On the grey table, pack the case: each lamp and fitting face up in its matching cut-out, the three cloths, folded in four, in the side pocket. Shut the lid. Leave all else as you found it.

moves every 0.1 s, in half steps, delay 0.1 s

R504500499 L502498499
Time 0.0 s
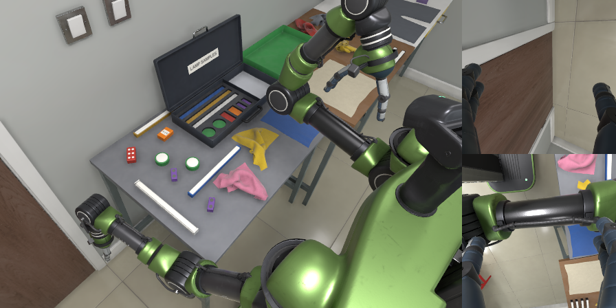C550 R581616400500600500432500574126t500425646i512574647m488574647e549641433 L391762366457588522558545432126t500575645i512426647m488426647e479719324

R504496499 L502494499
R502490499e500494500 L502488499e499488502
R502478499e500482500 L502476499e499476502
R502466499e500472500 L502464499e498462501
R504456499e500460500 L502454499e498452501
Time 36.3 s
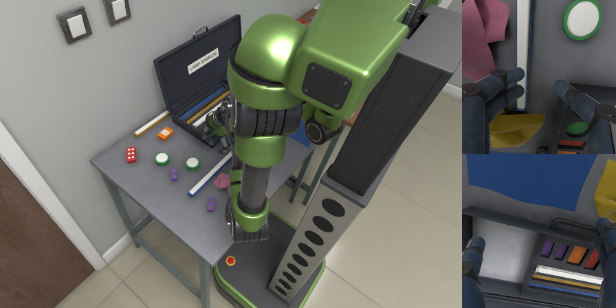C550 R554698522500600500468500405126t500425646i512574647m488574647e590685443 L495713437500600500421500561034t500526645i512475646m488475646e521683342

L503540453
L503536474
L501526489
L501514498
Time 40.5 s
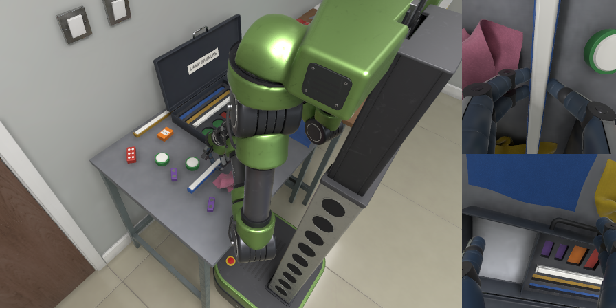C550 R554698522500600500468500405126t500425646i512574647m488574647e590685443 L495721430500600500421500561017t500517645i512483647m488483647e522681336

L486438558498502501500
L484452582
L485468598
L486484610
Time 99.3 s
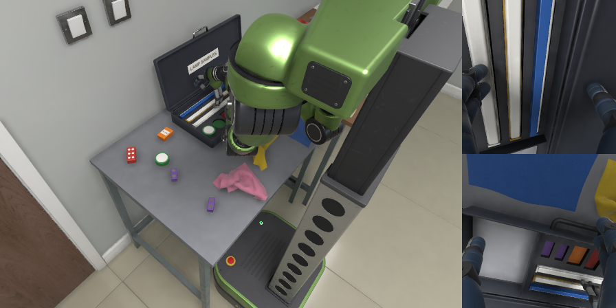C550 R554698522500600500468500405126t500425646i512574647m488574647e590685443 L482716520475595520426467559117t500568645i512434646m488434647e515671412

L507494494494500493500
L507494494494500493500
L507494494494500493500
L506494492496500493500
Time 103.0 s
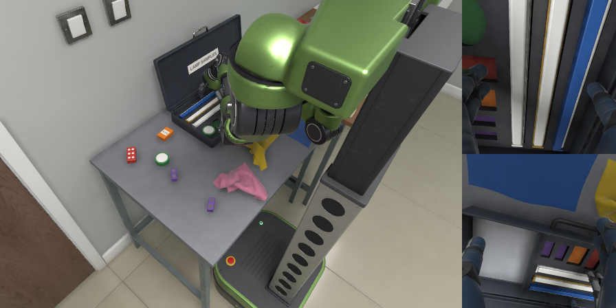C550 R554698522500600500468500405126t500425646i512574647m488574647e590685443 L488723515501600499422501562118t500568645i512433646m488434647e512666419

L501510496
L503506495
L505502494t500499501
L505498494
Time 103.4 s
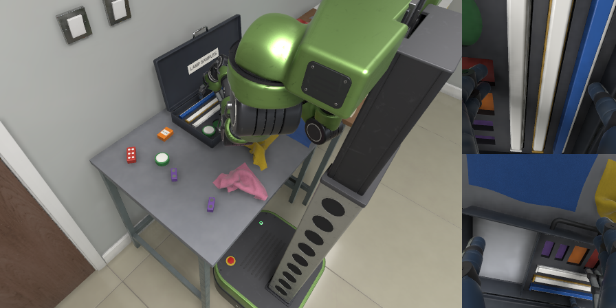C550 R554698522500600500468500405126t500425646i512574647m488574647e590685443 L488724515500600499422501562119t500569645i512433646m488434647e512667418

L505496494
L505496494t500497501
L505496494t500496501
L505494494
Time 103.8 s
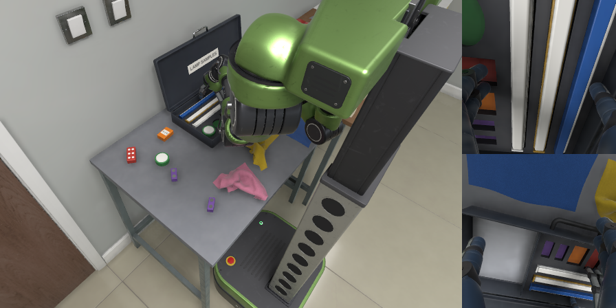C550 R554698522500600500468500405126t500425646i512574647m488574647e590685443 L489724515500600499421501562120t500571645i512433646m488434647e512667418

L504494493t500495502
L505494494t500495502
L503494495
L503494495
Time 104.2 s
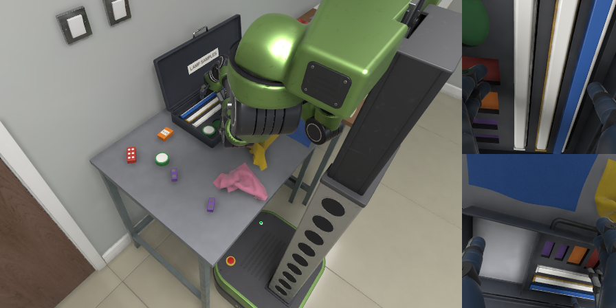C550 R554698522500600500468500405126t500425646i512574647m488574647e590685443 L490723514500600499422501562117t500568646i512433646m488434647e512667417

L505496494
L505496494t500498500
L505496494t500499500
L503494495t500500499
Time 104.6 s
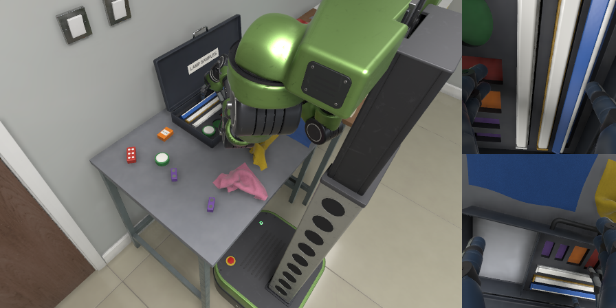C550 R554698522500600500468500405126t500425646i512574647m488574647e590685443 L490723513500600499422501562115t500566646i512433646m488434647e513668417

L503494495
hold
Lt500499500
Lt500500501
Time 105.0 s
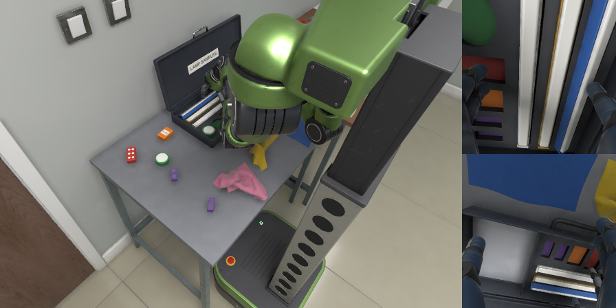C550 R554698522500600500468500405126t500425646i512574647m488574647e590685443 L491722513500600499422501562117t500567645i512433646m488434647e513668416

L501500498
hold
Lt500499500
Lt500499500
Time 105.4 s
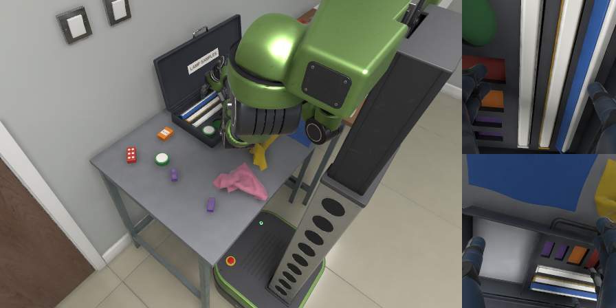C550 R554698522500600500468500405126t500425646i512574647m488574647e590685443 L491722513500600499422501562118t500568646i512433646m488434647e513668416

hold
hold
hold
hold
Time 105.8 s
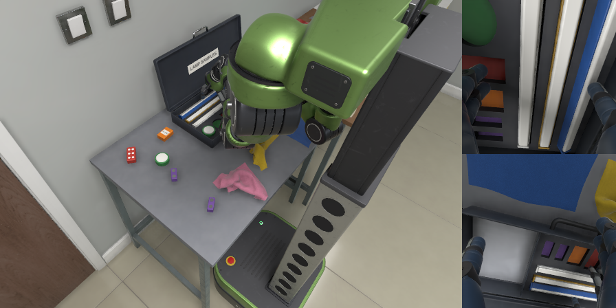C550 R554698522500600500468500405126t500425646i512574647m488574647e590685443 L491722513500600499422501562118t500569645i512433646m488434647e513668416

hold
L499490498t500498500i500503500m500502500
L499480496t500490500i500512500m500510500
L495466489t500489500i500513500m500511500
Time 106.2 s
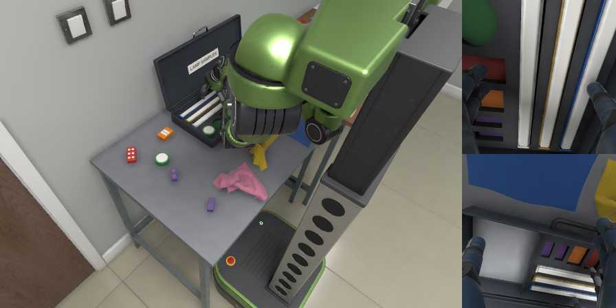C550 R554698522500600500468500405126t500425646i512574647m488574647e590685443 L491722513501600499422501562114t500566646i512435646m488435647e513668416

L489458478500496500500t500489500i500512500m500511500
L479456456501492502500t500489500i500513500m500511500
L466460435501486502500t500489500i500506500m500511500
L455470417500482500500t500496500i500506500m500504500
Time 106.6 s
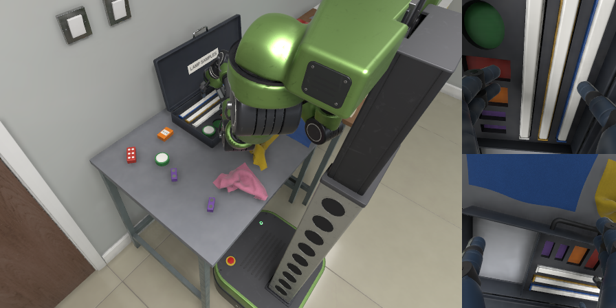C550 R554698522500600500468500405126t500425646i512574647m488574647e590685443 L488715509500600500420500560085t500552646i512451646m488449647e512671412

L446480407500478500500t500496500i500504500m500505500
L441490405500476500500t500499500i500502500m500501500
L438494403500472500500t500495500i500504500m500504500
L436498404500472500500t500500499i500501500m500501500
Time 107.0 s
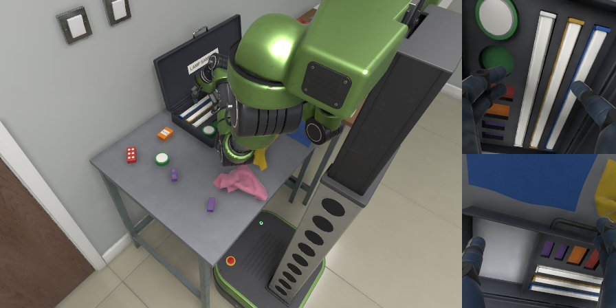C550 R554698522500600500468500405126t500425646i512574647m488574647e590685443 L479712494500600501413500549076t500547646i512455646m488454647e510677401

L436498404500472500500t500496500i500504500m500503500
L436500404498472501500t500499500i500499500m500501500
L436500404498472501500t500499500i500499500
L436500404498470501500t500501500i500499500
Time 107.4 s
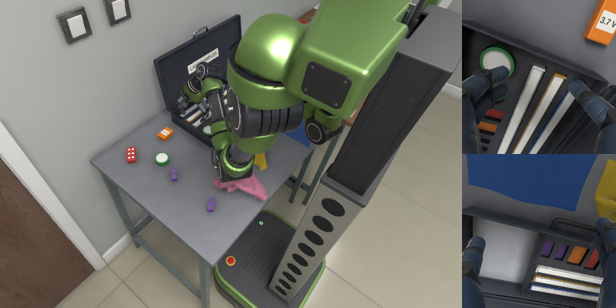C550 R554698522500600500468500405126t500425646i512574647m488574647e590685443 L468712477500600501406500533071t500544646i512457646m488456647e509680391

L436498404500470500500
L436498404500470500500
L436500404498472501500
L438502403498472501500
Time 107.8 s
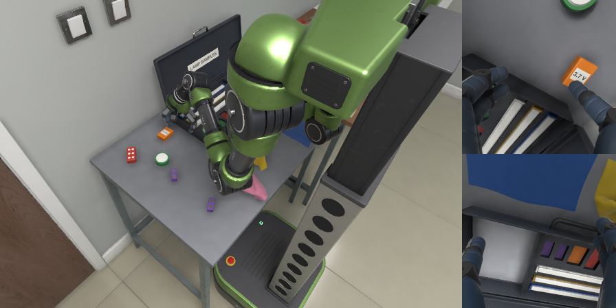C550 R554698522500600500468500405126t500425646i512574647m488574647e590685443 L458712463500600501402500518072t500545646i512456646m488456647e508682384

L440506407498474501500
L446518414498476501500
L451530425501478502500
L465542444501484502500
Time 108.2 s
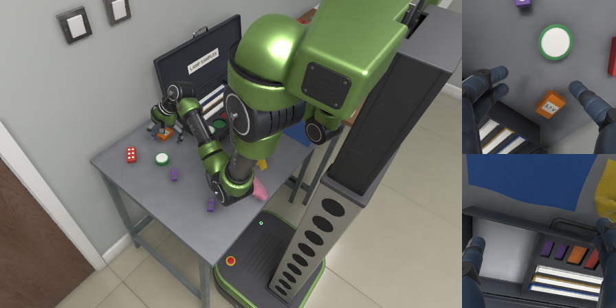C550 R554698522500600500468500405126t500425646i512574647m488574647e590685443 L446714445501600500400501500072t500545646i512456646m488456647e509684376

L479546462
L490540480498496501500
L495528491
L499516496
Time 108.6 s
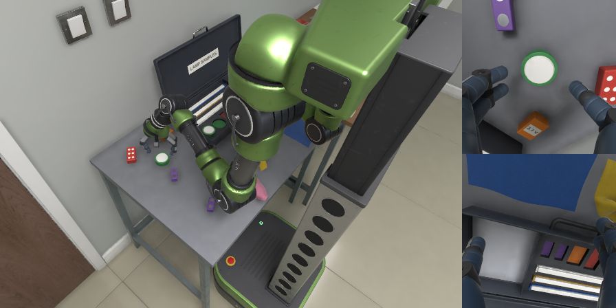C550 R554698522500600500468500405126t500425646i512574647m488574647e590685443 L442721439500600500400500495072t500545646i512456646m488456647e510684373

hold
hold
hold
hold
hold
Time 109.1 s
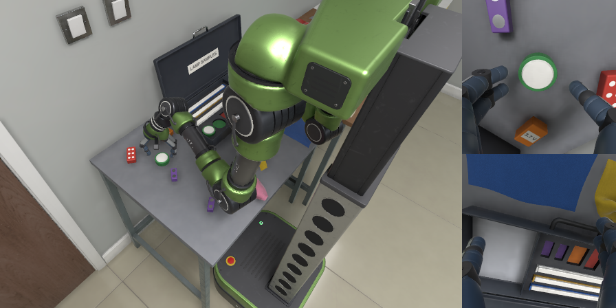C550 R554698522500600500468500405126t500425646i512574647m488574647e590685443 L442723439500600500400500494072t500545646i512456646m488456647e510684373

L502500499
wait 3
L502502499t500498500i500502500m500501500
L502506499t500495500i500504500m500504500
L502512499t500499500i500501500m500501500
L501516498t500495500i500504500m500504500
L501522498t500500499i500501500m500501500
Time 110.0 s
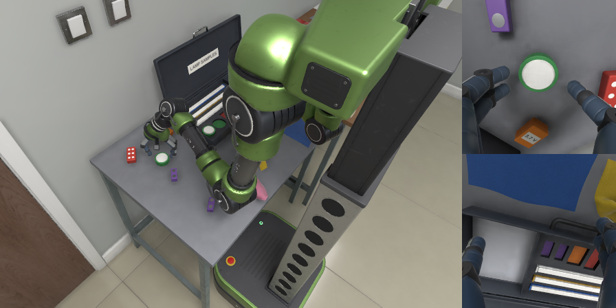C550 R554698522500600500468500405126t500425646i512574647m488574647e590685443 L442724439500600500400500494067t500542646i512459646m488458647e510684372

L501524498t500500499
L502524499t500502500i500499500
L501522498500498500500
L502518499
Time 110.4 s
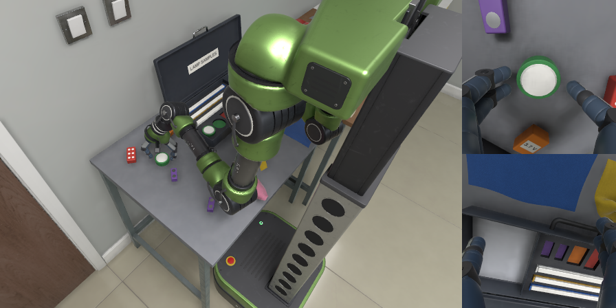C550 R554698522500600500468500405126t500425646i512574647m488574647e590685443 L442728439500600500400500494066t500542645i512460646m488459647e511684372

L500512500
hold
hold
L501500498
